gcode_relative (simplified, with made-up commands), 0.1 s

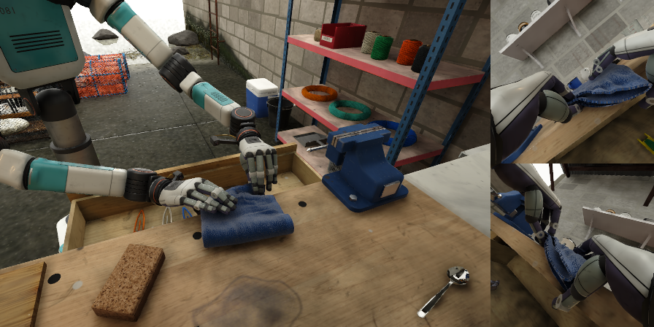R 663 -12 150, 86 9 -50, 50 5 86, 93, tips 15 -10 122, 21 103 119, 4 105 123, -13 106 120, -28 102 98. L 698 77 176, 52 -48 -71, -52 48 -71, 3, tips 21 -43 123, 22 -62 123, 10 -59 125, -13 -49 119, -28 -51 106. Camera 915 -318 566, -44 69 -58, 84 55 2

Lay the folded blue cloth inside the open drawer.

T1 G91 G1 X-0.7 Y0.3 Z2.2 A0.0 B0.0 C0.0 S91.5
T1 M100 (thumb) 0.0 3.5 0.0
T1 M100 (index) 0.0 -3.1 1.1
T1 M100 (middle) 0.0 -3.5 0.0
T1 M100 (ring) 0.0 -3.1 0.1
T1 M100 (little) 0.0 -2.6 1.5
T2 G91 G1 X0.0 Y0.0 Z0.0 A0.0 B0.0 C0.0 S0.0
